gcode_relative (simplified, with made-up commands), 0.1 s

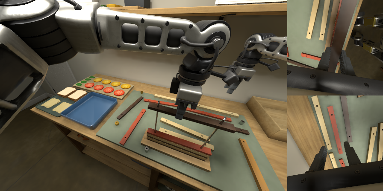R 537 -435 231, 0 0 -100, -92 38 0, 43. L 343 -119 265, 0 0 -100, -93 37 0, 23. Base. Head 0 38. Camera 126 0 502, 79 0 -61, 0 -100 0

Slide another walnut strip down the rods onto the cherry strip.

T2 G91 G1 X0.3 Y0.1 Z-20.5 A0.0 B0.0 C0.0 S0.1
